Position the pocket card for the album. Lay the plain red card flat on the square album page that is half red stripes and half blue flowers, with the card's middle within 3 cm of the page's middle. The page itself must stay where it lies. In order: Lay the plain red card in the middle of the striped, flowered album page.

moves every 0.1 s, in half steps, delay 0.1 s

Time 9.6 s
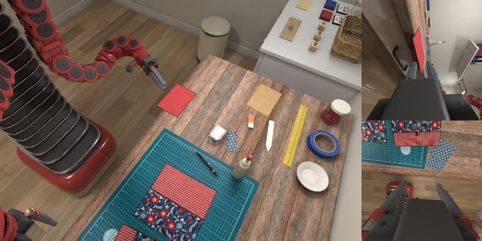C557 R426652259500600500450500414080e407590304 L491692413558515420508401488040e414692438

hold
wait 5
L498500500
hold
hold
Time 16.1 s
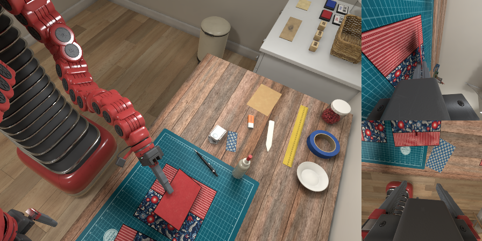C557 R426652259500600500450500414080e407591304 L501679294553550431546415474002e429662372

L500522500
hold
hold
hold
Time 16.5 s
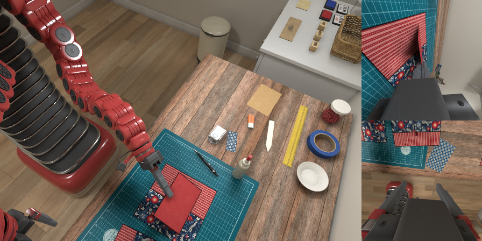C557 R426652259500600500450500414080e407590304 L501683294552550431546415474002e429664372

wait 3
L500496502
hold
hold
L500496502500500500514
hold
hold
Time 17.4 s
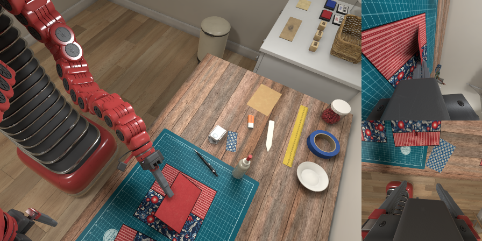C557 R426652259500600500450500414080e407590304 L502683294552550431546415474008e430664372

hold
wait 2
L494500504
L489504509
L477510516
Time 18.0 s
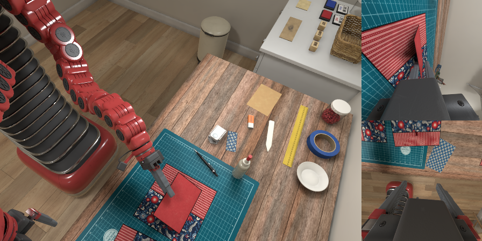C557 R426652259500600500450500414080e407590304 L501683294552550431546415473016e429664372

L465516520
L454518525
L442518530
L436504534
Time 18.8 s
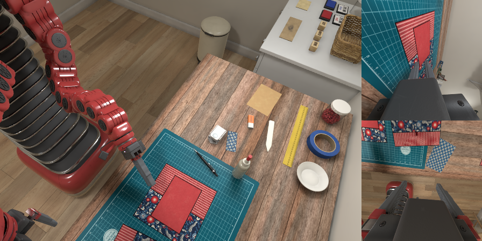C557 R426652259500600500450500414080e407590304 L484682304553550431546415474016e410671375

L454406525502496500500
L463410520500496500540e487460483
L471430514500498502540
L481452509500500502536
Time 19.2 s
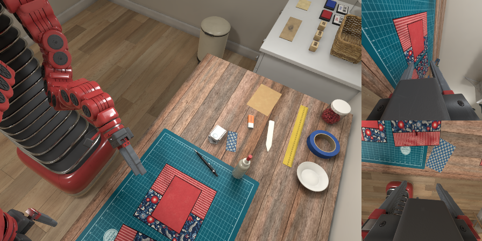C557 R426652259500600500450500414080e407590304 L477668308554550432546415475058e406665372

L488474505
hold
hold
hold
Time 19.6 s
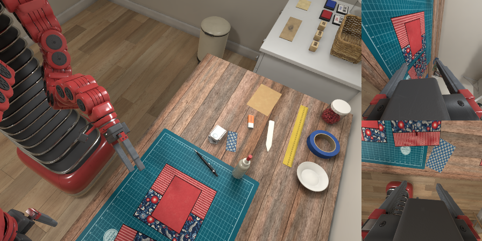C557 R426652259500600500450500414080e407590304 L476665308553551432547416474080e406663372

hold
hold
hold
hold
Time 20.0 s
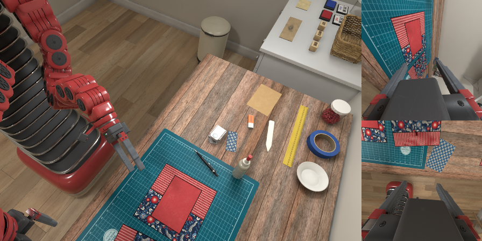C557 R426652259500600500450500414080e407590304 L476665308553551432547416474080e406663372

hold
hold
hold
hold
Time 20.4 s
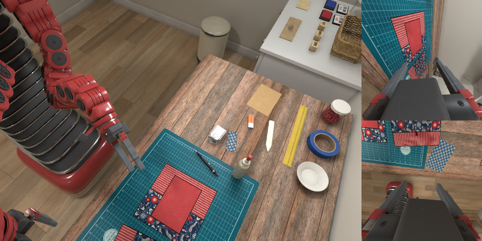C557 R426652259500600500450500414080e407590304 L476665308553551432547416474080e406663372

done
